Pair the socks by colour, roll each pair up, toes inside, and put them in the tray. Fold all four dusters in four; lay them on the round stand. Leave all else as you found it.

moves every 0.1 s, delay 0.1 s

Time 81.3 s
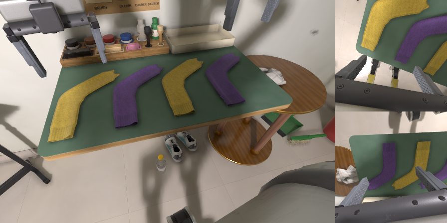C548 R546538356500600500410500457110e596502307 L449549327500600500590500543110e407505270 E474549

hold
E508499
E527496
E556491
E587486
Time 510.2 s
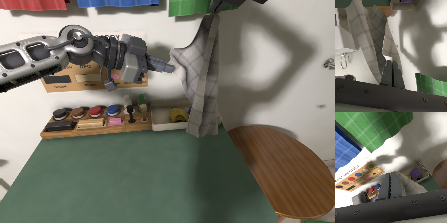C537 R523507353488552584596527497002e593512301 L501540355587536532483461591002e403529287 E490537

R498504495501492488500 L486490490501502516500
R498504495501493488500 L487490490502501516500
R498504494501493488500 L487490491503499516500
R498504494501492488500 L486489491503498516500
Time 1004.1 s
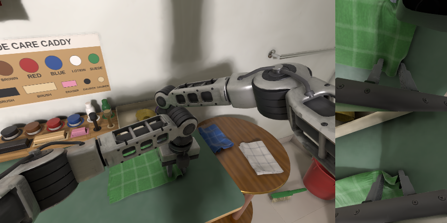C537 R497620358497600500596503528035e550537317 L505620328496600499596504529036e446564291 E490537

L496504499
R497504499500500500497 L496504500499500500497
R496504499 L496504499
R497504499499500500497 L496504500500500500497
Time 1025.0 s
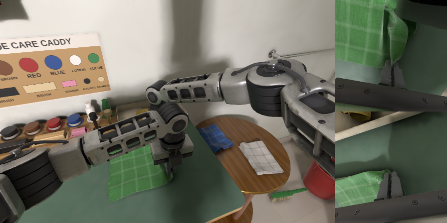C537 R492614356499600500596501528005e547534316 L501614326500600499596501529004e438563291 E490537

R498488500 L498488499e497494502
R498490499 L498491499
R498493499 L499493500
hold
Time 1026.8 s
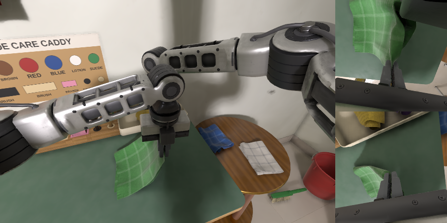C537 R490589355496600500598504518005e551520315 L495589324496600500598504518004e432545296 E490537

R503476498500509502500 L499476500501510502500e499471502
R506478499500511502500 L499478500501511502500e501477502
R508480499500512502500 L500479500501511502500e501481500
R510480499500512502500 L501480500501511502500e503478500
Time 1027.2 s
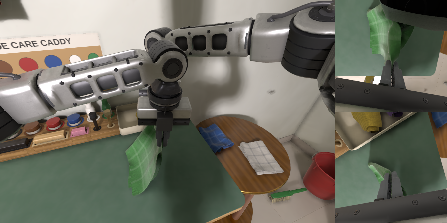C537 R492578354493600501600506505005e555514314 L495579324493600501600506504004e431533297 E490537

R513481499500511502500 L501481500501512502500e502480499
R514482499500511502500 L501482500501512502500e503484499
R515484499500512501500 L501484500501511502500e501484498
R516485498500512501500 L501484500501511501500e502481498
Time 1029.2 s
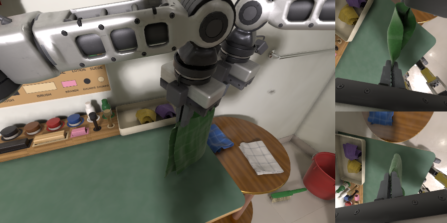C537 R531561343488598515566519427005e596502294 L508561323494598519566518427004e441517296 E490537

R520499489501511501500 L513499499502511500500
R519499489501511500500 L512499499502512501500
R517500488500512500500 L512500499501512501500
R515501487500512501500 L510501498501511500500
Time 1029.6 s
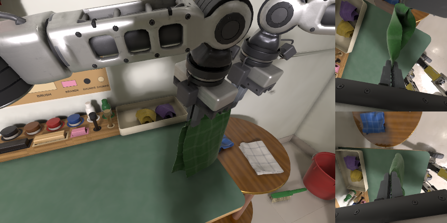C537 R540560339490598518552521417005e605505287 L514560322497597522553520417004e445516296 E490537

R514503488501511501500 L508503498501511500500
R513503489501510500500e511504487 L507503499501510500500
R510503491501508500500e508502490 L506503499501508500500
R506502494501506500500 L505502499501506500500
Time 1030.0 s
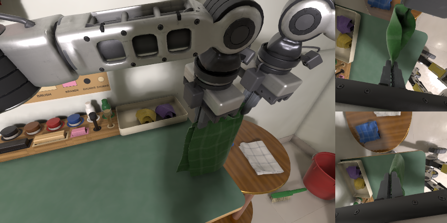C537 R546561333492597521537522410005e610507281 L517561322500597524538522410004e447517296 E490537

R503501496500503500500
L500501500500501500500
hold
hold
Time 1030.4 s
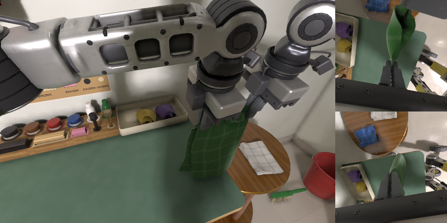C537 R548562331493597522532523408005e612508279 L519562321501597524533523408004e447518296 E490537

hold
hold
hold
hold
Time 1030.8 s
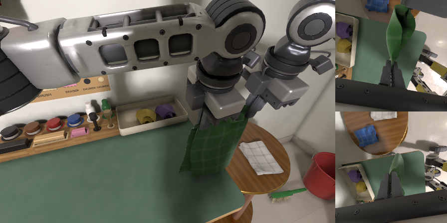C537 R548562331493597522532523408005e612508279 L519562321501597524533523408004e447518296 E490537

hold
hold
hold
hold
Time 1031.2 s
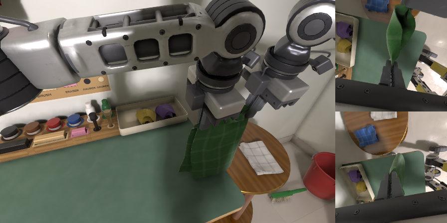C537 R548562331493597522532523408005e612508279 L519562321501597524533523408004e447518296 E490537

hold
hold
hold
hold
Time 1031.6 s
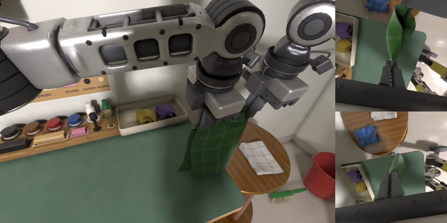C537 R548562331493597522532523408005e612508279 L519562321501597524533523408004e447518296 E490537

hold
hold
R500502505501501500500 L500501505500500501500
R499503511 L499502510501500501500
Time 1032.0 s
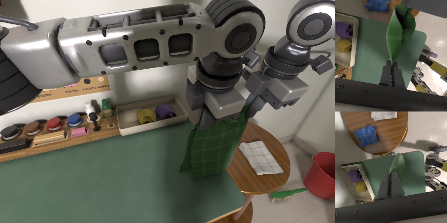C537 R548562332493597522532523408005e612508279 L519562322501597524533523408004e447518297 E490537

R498505517502500501500 L498505516502500501500
R496505522503500502500 L496506521503500501500
R495507524503501502500 L495507524503500501500
R494508525504500501500 L494508525504500502500e502500500
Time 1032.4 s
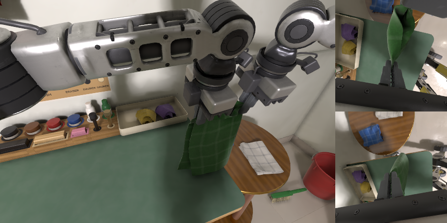C537 R547565341491596525531527409005e609508283 L517564331499596528533526409004e448519297 E490537

R493509525504500501500 L493509525504500502500
R492509524504500502500 L493508524504500501500
R491510523504500502500e490499511 L492510524505499501500
R492510523505500502500e488498511 L491510524505499502500
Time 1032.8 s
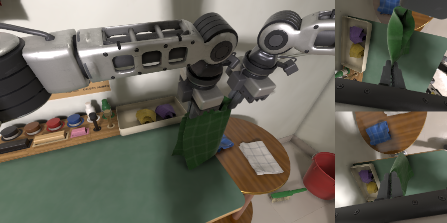C537 R544568350490595530530532410005e606508288 L515568340497594533533532411004e449520297 E490537

R492511523505500501500 L491511523504500501500
R492512523504500501500 L492512522504500501500
R492512523503500501500 L492513522503500501500
R493512522503500501500 L492513522503500501500
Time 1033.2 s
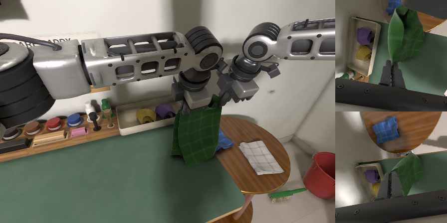C537 R540573360488593536530538412005e601508293 L511573350495592538533538413004e449523297 E490537

R493513521503500501500 L492514521503500501500
R492515521503500501500 L493514521503500501500
R493516520503501501500 L494515520
R494517519502501501500 L493516519502499501500
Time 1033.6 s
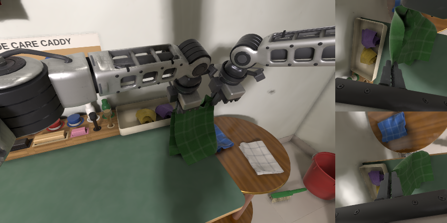C537 R537579370487591539529542414005e595511299 L508579359494591542532541415004e450527298 E490537

R494518517502500501500e488506510 L494519517503499501500
R494520515502500501500 L495520515503500501500
R495521514502500501500e492515509 L495522514
R496523512502500501500e495520508 L496522512502500500500
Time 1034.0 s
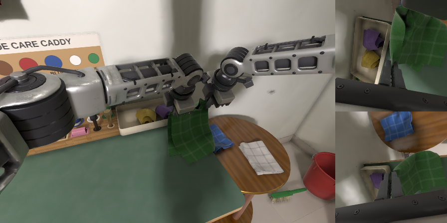C537 R535588377486590542529544415005e590515304 L505587367492589544532544416004e453532297 E490537

R498523510502500501500 L497523510502500500500
R498521508 L497521508
R497517506501500500500 L497517506501500500500
R498512504501500500500 L499512503
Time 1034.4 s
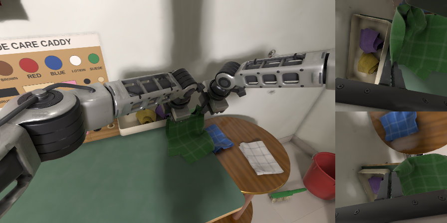C537 R533597381485589544528546416005e587522307 L504597371492589546532546417004e456538297 E490537

R500506502 L500506501501500501500
hold
hold
hold
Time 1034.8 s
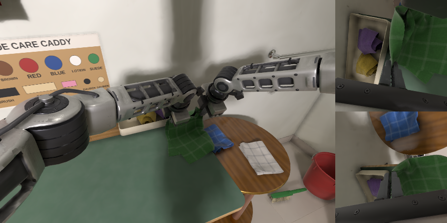C537 R533600382485588544528547416005e586524308 L504600371492588547532547418004e457540296 E490537

hold
R500497499 L500497500
R500494499 L499494500500500499500
R499490499 L499490499
R499487498 L499488499e497489502
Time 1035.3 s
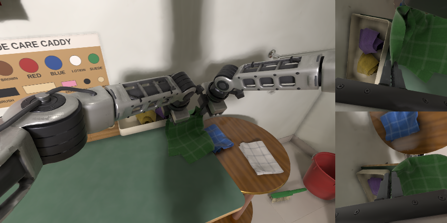C537 R533598382485588544528547416005e586524308 L503598372492588547532547418004e456539297 E490537

R499485498 L500486499499500500500
R499484498499500500500 L499485498
R499485498 L499484498499500499500
R498484498 L498484499
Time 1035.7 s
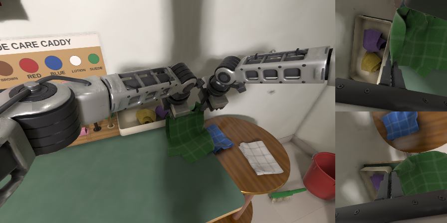C537 R532592381485589543528546416005e587521307 L503592371493589546532546417004e454535297 E490537

R499485498 L499485499499500500500
R499485499499500499500 L499485499499500500500
R499486499 L499486499
R498486499 L498486499
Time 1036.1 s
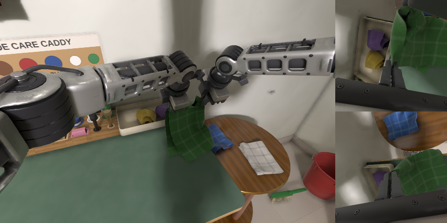C537 R532585380486589543529545415005e588518306 L502585370493589545533544417004e453532297 E490537

R499489499499500500500 L499489499499500500500
R499492499e498494499 L499493499
L500496500
L500498500
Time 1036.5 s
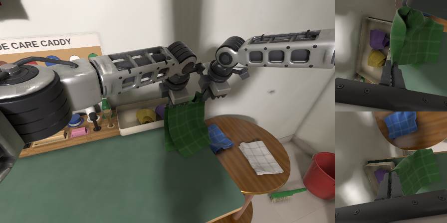C537 R531580380486590542529544415005e587515305 L502581370493590544533543416004e452529297 E490537

hold
hold
R500500500
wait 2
R501502502 L500503502
R502506504501500501500 L501506504501500500500
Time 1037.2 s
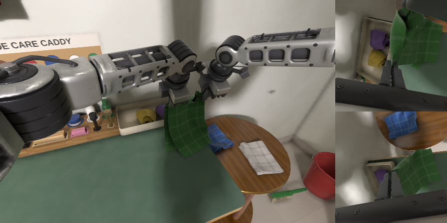C537 R531580380486590542529544415005e587515305 L502580370493590544533543416004e452529297 E490537

R503510506502500501500 L503510505502500500500
R504513507 L504513506502500500500
R502515507502500500500 L503515507502500501500
R501516507502500501500 L501516506502500501500
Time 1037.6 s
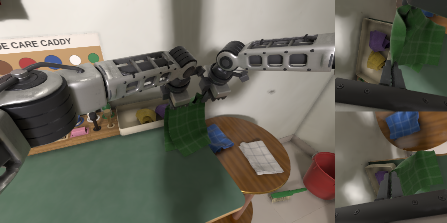C537 R533585382485589543529546416005e587518306 L503585372493589546533545417004e456533297 E490537

R500517505502500501500 L500517504502500501500
R499517504 L500517504
R499518503501500500500 L500517503502500500500
R499517503502500501500e497504502 L499517503
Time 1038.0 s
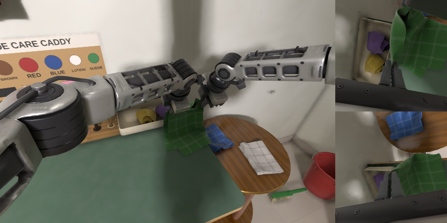C537 R533591384485588545528548417005e586522307 L503592374492588548532547418004e458536297 E490537

R500514499502500501500e499502501 L500515499501500500500
R501509495e503502499 L501511495501500501500
R504506490501500500500 L503505490
R505502486 L505502486501500500500e490494502
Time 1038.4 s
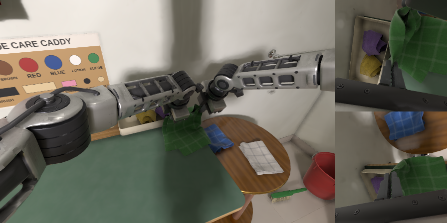C537 R533598384484587547528550418005e586523308 L503598374492587549532549419004e457540296 E490537

R507501484 L506501484
R507502483 L507502483
R507505484 L507505485
R507508486 L507508486
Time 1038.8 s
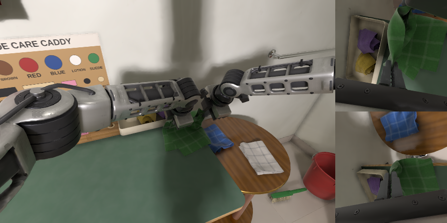C537 R535599377484586548528551418005e592523304 L506599367492586550532550420004e454538297 E490537

R507509487e512509493 L507509486
R507510486e512511493 L507510486
R507511487 L507510487
R507511487 L507510487
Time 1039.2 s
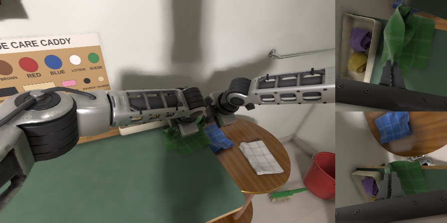C537 R538602371484586548528550418005e597525301 L509602361492586550532550420004e453539297 E490537

R507511487 L507511488
R506511488 L507512488
R506512489 L506512488
R506513489 L506512489
